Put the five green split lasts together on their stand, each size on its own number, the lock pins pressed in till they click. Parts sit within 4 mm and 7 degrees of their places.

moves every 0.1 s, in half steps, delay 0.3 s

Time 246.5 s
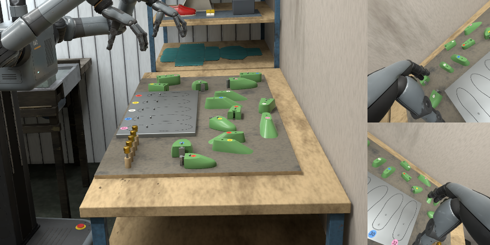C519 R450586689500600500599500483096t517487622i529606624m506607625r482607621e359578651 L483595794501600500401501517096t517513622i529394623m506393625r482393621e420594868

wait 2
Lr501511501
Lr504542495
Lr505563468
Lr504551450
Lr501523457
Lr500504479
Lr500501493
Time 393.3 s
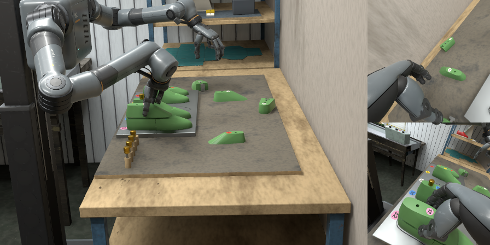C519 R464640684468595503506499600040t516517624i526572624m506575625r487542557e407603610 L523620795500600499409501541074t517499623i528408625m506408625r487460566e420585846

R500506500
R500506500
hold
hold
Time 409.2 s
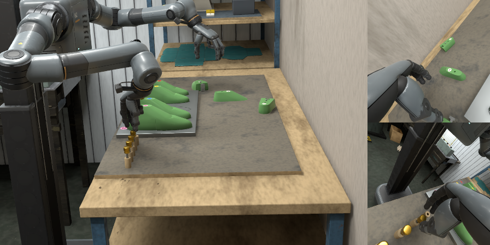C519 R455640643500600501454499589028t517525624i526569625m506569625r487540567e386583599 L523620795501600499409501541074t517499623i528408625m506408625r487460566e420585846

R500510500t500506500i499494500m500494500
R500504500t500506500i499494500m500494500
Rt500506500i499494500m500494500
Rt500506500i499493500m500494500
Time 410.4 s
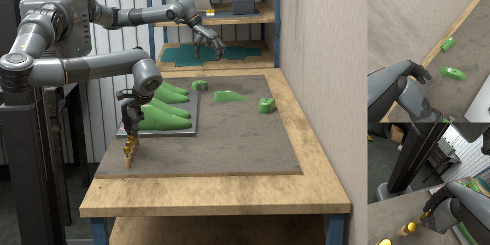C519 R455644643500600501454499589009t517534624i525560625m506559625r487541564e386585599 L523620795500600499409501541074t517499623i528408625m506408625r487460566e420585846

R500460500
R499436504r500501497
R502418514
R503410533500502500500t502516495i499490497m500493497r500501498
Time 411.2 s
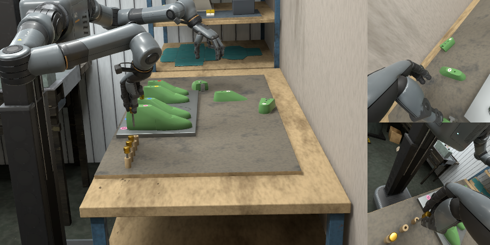C519 R456624648501600501454500589009t516534624i525560625m506558625r487542558e387579598 L523620795501600499409501541074t517499623i528408625m506408625r487460566e420585846

R509480625502508500500t503520493
R509494625502508500500
R509500625502510500500
R509500627502510498500
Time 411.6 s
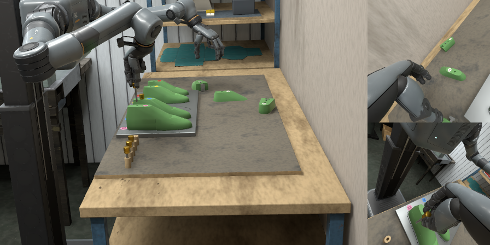C519 R457612671501600499458501591008t516534624i525560625m506558625r486543556e399578598 L523620795501600499409501541074t517499623i528408625m506408625r487460566e420585846

R509500627502512498500
R508500629502512498500
R508500629502512498500
R509500627502514498500
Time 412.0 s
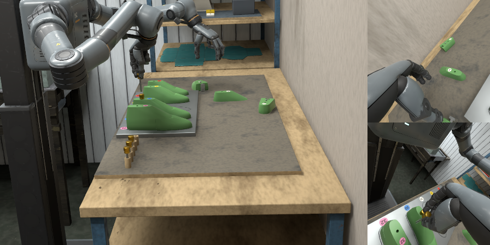C519 R459611697500600499464501593008t516534624i525560625m506558625r486543556e419585605 L523620795500600499409501541074t517499623i528408625m506408625r487460566e420585846

R509500627502516500500
R509500627502516498500
R509500627502516498500
R509500627502518498500
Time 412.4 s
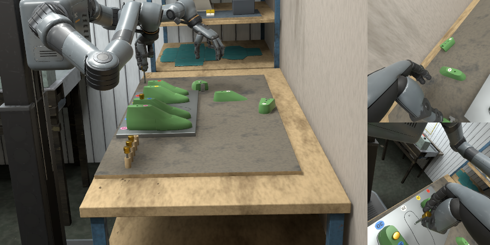C519 R462611727500600499475501597008t516534624i525560625m506558625r486543556e444591625 L523620795500600499409501541074t517499623i528408625m506408625r487460566e420585846

R509502627502518498500
R509502627502520498500
R507502625502520498500
R506504616502520498500
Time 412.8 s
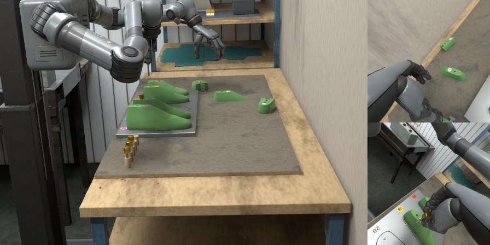C519 R463611750500600499486501599008t516534624i525560625m506558625r486543556e455591641 L523620795500600499409501541074t517499623i528408625m506408625r487460566e420585846

R505510596502516498500t504520493m500492496
R505514570502512498500
R504514541502508498500
R501512518
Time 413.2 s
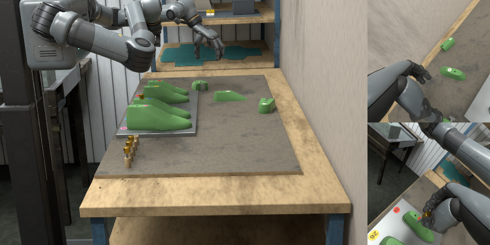C519 R465612776500600499500501600008t516534624i525560625m506558625r486543556e462589664 L523620795500600499409501541074t517499623i528408625m506408625r487460566e420585846

R501506506
hold
hold
hold
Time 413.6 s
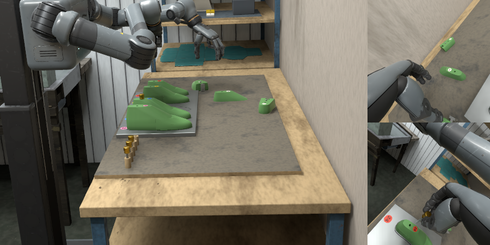C519 R466614783500600500504500600008t516534624i525560625m506558624r486543556e462589673 L523620795501600499409501541074t517499623i528408625m506408625r487460566e420585846

hold
hold
R500502500
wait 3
R500502500
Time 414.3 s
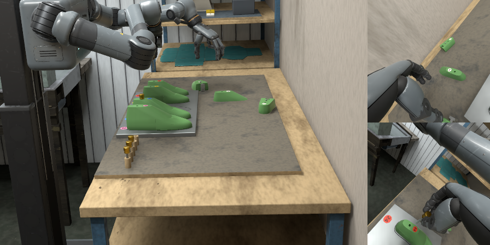C519 R466615783500600500504500600008t516534624i525560625m506558624r486543556e462589673 L523620795500600499409501541074t517499623i528408625m506408625r487460566e420585846

R500508502
R500518502
R498528500502500500500
R498532498
R500534498502500500500
R500530498502500500500
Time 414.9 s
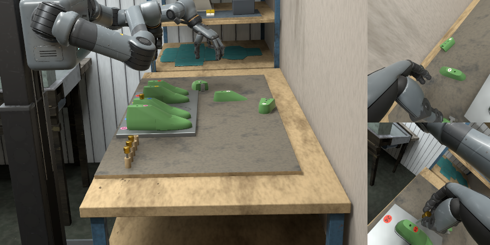C519 R466617784500600500504500600008t516534624i525560625m506558624r486543556e461591672 L523620795500600499409501541074t517499623i528408625m506408625r487460566e420585846

R500522500
R498514500
R498508500
R500506500
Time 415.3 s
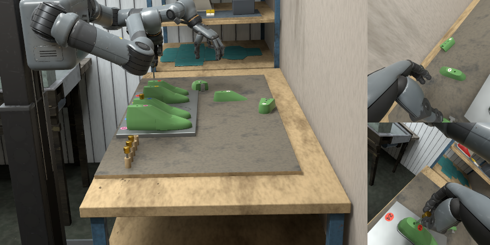C519 R466624784500600502504498600008t516534624i525560625m506558624r486543556e460594671 L523620795500600499409501541074t517499623i528408625m506408625r487460566e420585846

R500506500
R500506500
R500506500
R500506500
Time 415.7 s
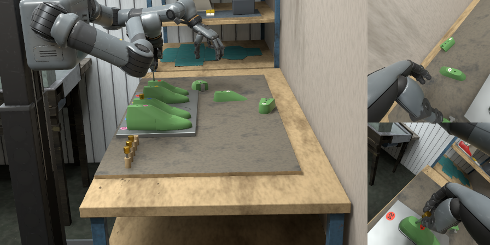C519 R466626784500600502504498600008t516534624i525560625m506558624r486543556e459595671 L523620795500600499409501541074t517499623i528408625m506408625r487460566e420585846

hold
R498502500
hold
hold
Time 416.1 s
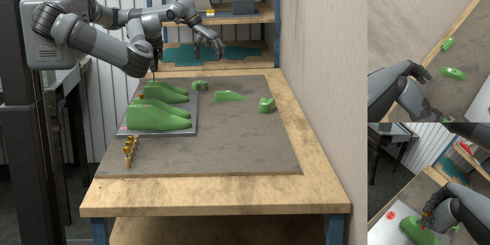C519 R466628784500600502504498600008t516534624i525560625m506558624r486543556e459596671 L523620795500600499409501541074t517499623i528408625m506408625r487460566e420585846

hold
R500506498t505530487i499482493m500487494r500500501
R500514498t508543475i498475488m500481489
R500520500t508544474i498474487m500480488
R500522500t508541477i498474488m500481490r500500499
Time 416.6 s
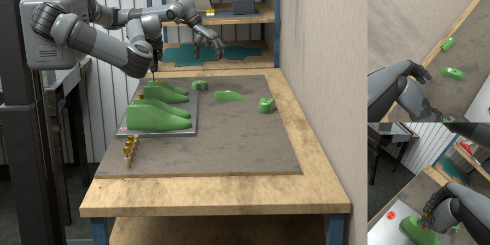C519 R466628784500600502504498600008t516534624i525560625m506558624r486543556e459596671 L523620795500600499409501541074t517499623i528408625m506408625r487460566e420585846

R500524500t507534483i498478490m500484492
R500530498t507536482i498477490
R500530500t507540478i498475488m500482490
R500536498t508543475i498473487m500480489
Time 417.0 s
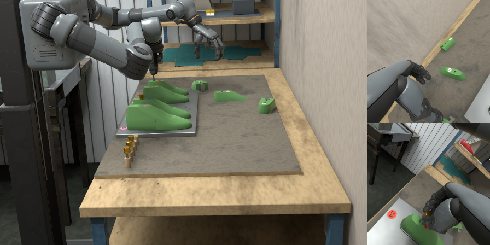C519 R466632784500600502504498600006t516536623i525560625m506558624r486543557e458597670 L523620795501600499409501541074t517499623i528408625m506408625r487460566e420585846

R502534498t507543474i498474488m500479488
hold
hold
hold
